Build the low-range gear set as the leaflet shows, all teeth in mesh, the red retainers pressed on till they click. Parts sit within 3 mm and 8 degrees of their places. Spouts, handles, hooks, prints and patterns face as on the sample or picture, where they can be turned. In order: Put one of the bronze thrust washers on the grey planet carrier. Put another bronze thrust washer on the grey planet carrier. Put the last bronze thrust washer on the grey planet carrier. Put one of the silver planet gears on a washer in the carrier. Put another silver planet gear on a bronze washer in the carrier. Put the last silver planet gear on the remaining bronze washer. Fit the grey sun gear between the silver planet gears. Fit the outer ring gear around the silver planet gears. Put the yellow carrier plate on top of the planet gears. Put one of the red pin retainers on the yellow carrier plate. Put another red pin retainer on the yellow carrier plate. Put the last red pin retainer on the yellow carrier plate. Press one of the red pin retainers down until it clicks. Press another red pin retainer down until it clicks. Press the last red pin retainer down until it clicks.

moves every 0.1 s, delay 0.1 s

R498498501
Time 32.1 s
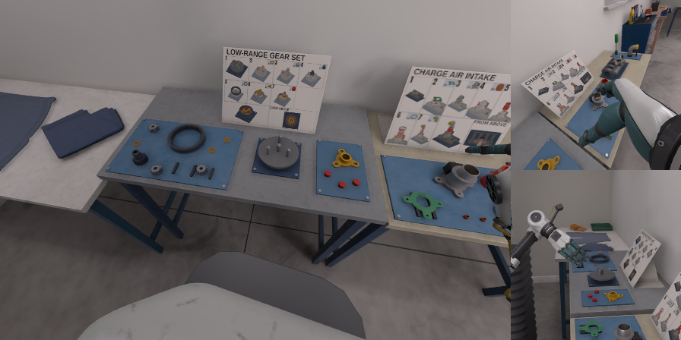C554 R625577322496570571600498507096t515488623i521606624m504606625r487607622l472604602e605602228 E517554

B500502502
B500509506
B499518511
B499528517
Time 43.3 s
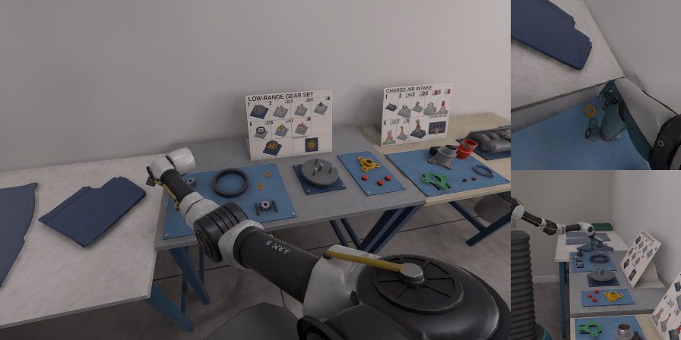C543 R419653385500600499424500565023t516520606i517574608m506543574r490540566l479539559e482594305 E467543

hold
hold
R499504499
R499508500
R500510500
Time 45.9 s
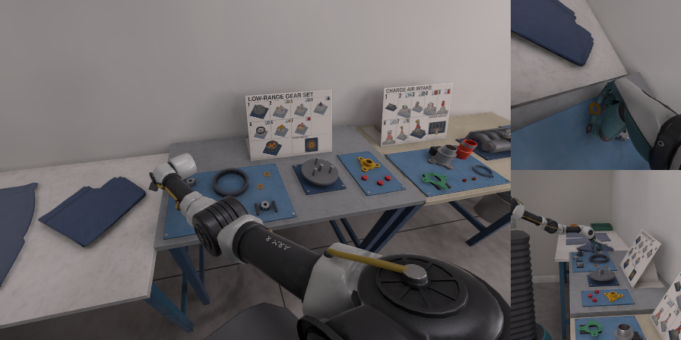C543 R419658385500600500424500565012t518527607i518566608m506544570r490540562l479539556e482591307 E467543

R500486498t500502499i500496499m500500497r500501498l500501498
R500486498i500497499
R500489498m500501500r499502500l500501500
Rm500500501r499501501l500500501
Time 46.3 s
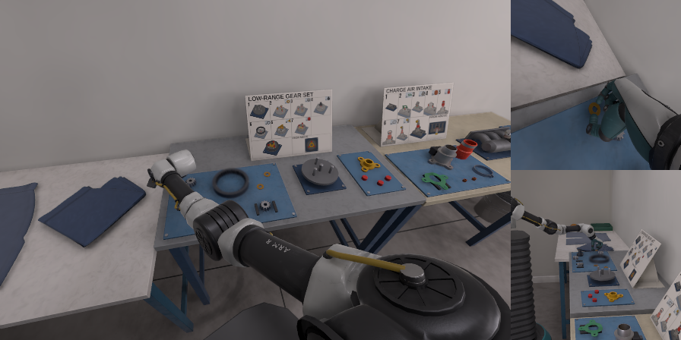C543 R419653385500600500424500565012t517527607i517565608m506544566r491541559l479541553e482593305 E467543

Rt500502499i501496498m500500502
hold
hold
R510491500
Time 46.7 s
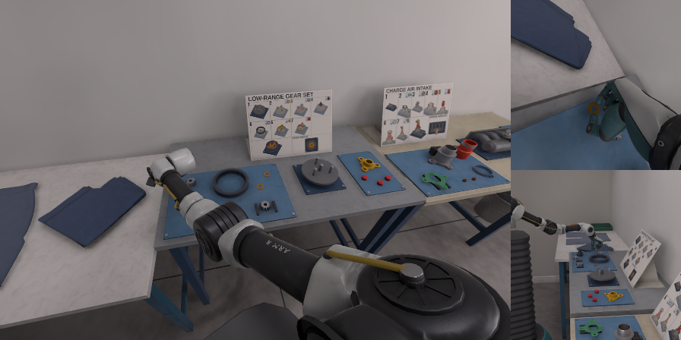C543 R419653385500600500424500565012t517527607i518565608m506544568r490541560l479541554e482593305 E467543

R522485501500499500500
R540483504500497500500
R551486505500496500500
R559489506500495500500t500503499
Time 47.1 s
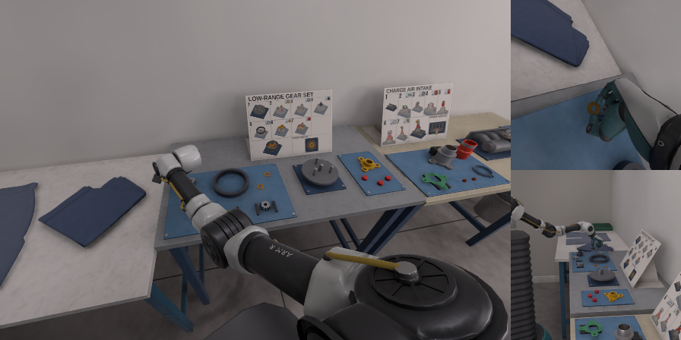C543 R429648386500600500423500563012t517528607i518565608m506544568r490541560l479541554e490603304 E467543

R562491506500495500500m500500499
R563491506500495500500t500504498i500495498r500500499l500500499
R563492506500495500500m500500498r500501498
R563491506500494500500i501495498m500501498
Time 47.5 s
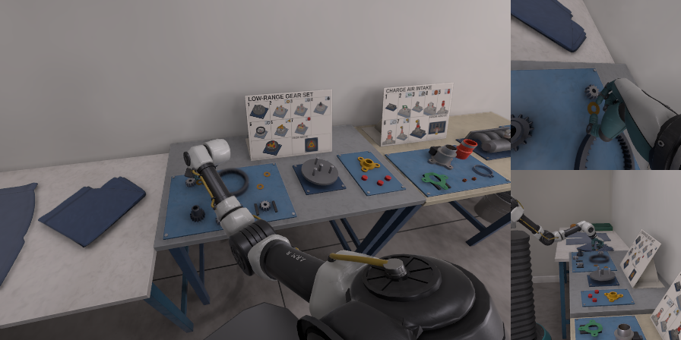C543 R449646389500600500419500559012t517527607i518565608m506544567r490541560l478541554e501610304 E467543

R562492507499494500500r500501498l500501499
R562491507499495501500m500500499
R563492507499495501500
R563492506500495500500
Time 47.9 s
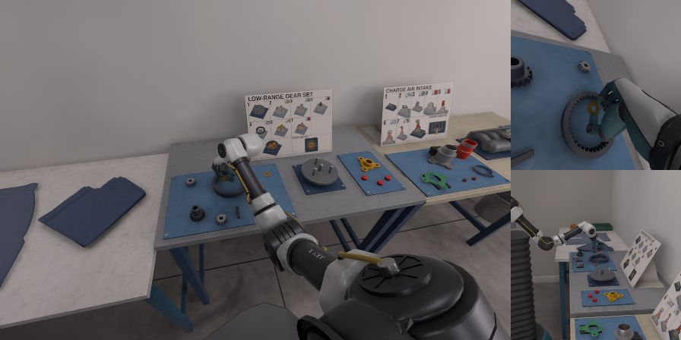C544 R475643392499600500415499552012t517528607i518565608m506544565r490542558l478542552e526614309 E467543

R563492506500495500500
R562491506500495500500
R562491506500495500500
R563491507500495500500
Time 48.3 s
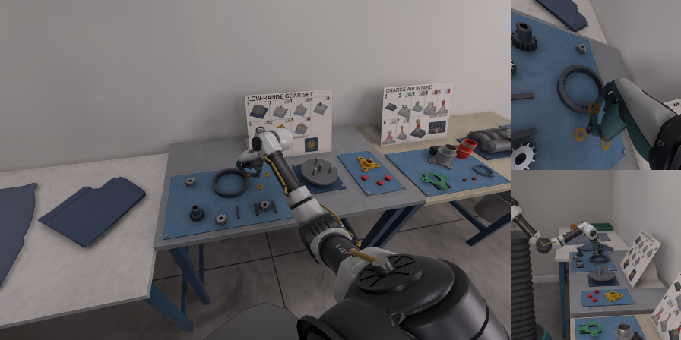C544 R495641394499600500412499547012t517528607i518565608m506544565r490542558l478542552e543612312 E467543

R563492507500495501500
R563492506500495501500
R562491506500495500500
R563491506500495500500
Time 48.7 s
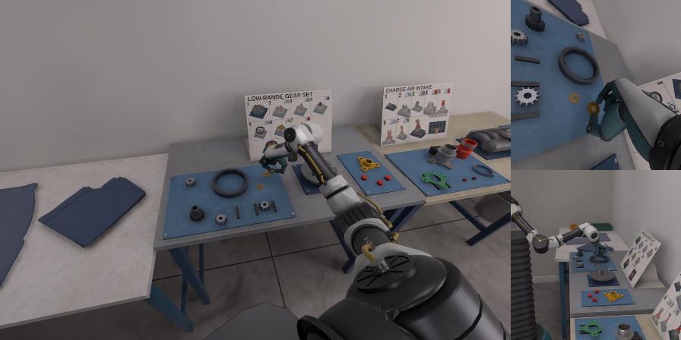C544 R519638397498600500409498541012t517528607i518565608m506544565r490542558l478542552e563603314 E467543

R562491506500496500500
R561493506500496500500
R557494505500496500500
R548497504500496500500
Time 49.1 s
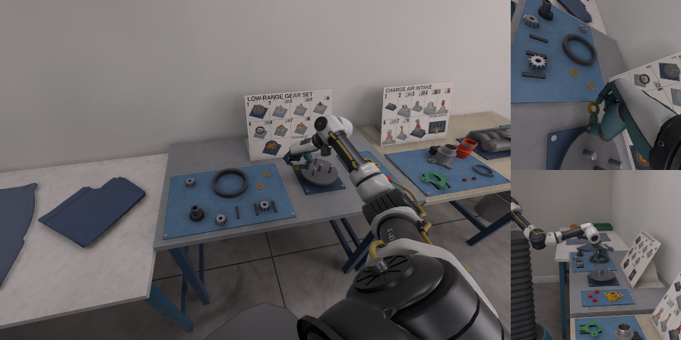C544 R545636401498600500406498535012t517528607i518565608m506544565r490542558l478542552e577590316 E467543

R539500503500496500500
R525503502
R513504500
R504504498
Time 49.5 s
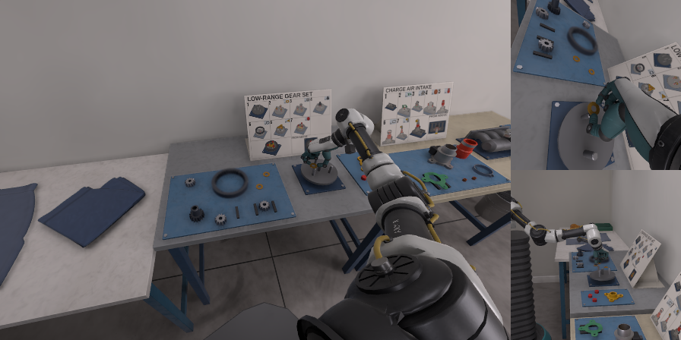C544 R558637402497600500405498531012t517528607i518565608m506544565r490542557l478542552e576586318 E467543

R501502498
R500501498
R499500498
R499500498
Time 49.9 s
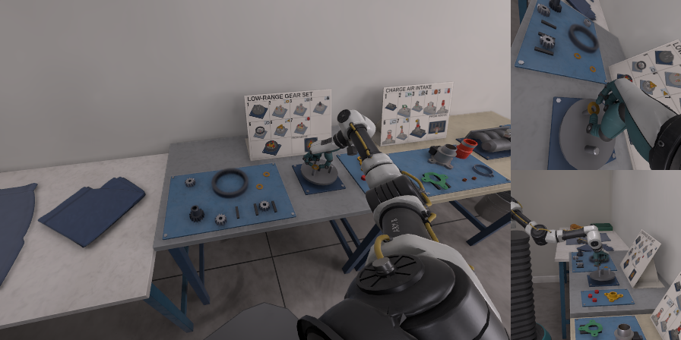C544 R559638402498600500405498531012t517528607i518565608m506544565r490542557l478542552e575587319 E467543

hold
hold
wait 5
R499497498500500499500
R499497499500500498500
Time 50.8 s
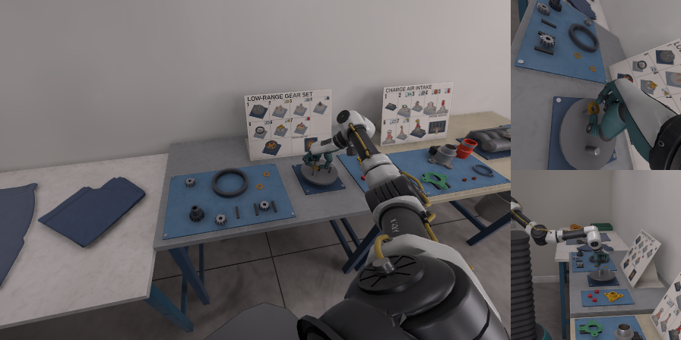C544 R559639402498600500405498531012t517528607i518565608m506544565r490542558l478542552e575587318 E467543

hold
R499498499
R500499498
hold
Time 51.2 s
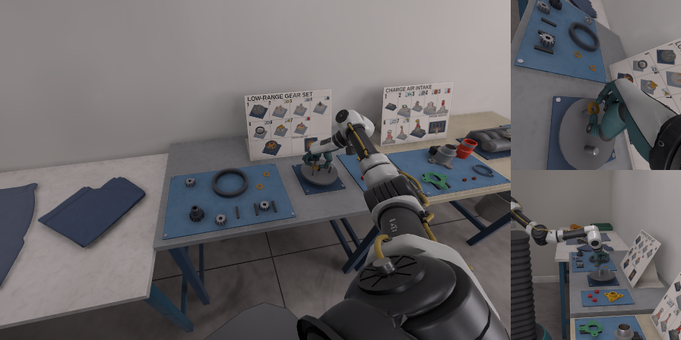C544 R559638403500600500405500531012t517528607i518565608m506544565r490542557l478542552e575587319 E467543

hold
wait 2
R500499498
hold
R500500498
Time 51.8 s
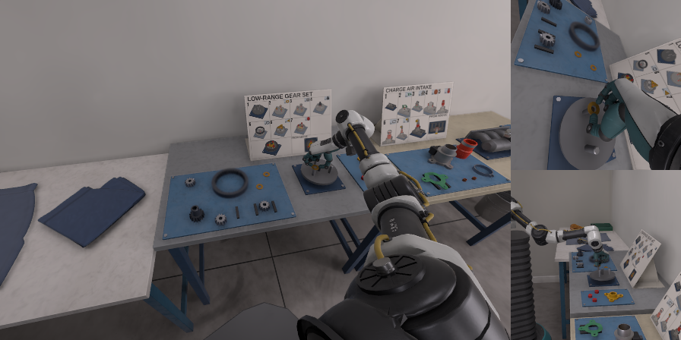C544 R560639403500600500405500531012t517528607i518565608m506544565r490542557l478542552e574587319 E467543

R499501498
R499502498
R499502498
R500503498
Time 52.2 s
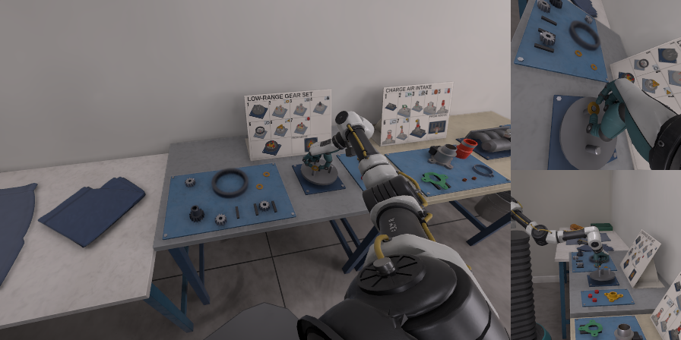C544 R559640403500600500405500531012t517528607i518565608m506544565r490542557l478542552e574587319 E467543

R500507498
R499511498
R499513498
R499512498
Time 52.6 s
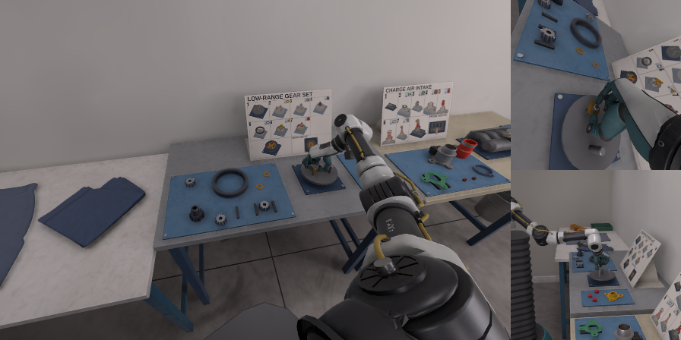C544 R560644403500600500405500531012t517528607i518565608m506544565r490542557l478542552e573588319 E467543

R499511497
R499509497
hold
hold
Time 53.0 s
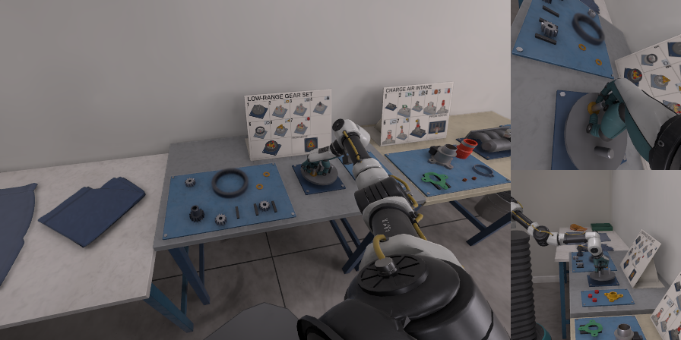C544 R559649402500600500405500531012t517528607i518565608m506544565r490542557l478542552e570590320 E467543

hold
Rt500503499i501496499
R500497498t500501500i500499500
Rt500499500i500501500
Rt500496500i500503500
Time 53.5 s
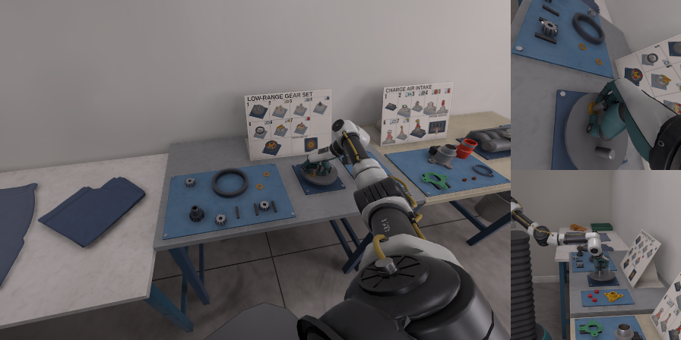C544 R560649403500600500405500531012t517528607i518565608m506544565r490542557l478542552e570589320 E467543

R499497498t499494500i499506499
R499495498t499493500i499508500m500499504r500500503l501498503
R499485498i499506500m500500506r500500504l500499503
R498475497500501500500t500498499m500500506r500500504l501498505
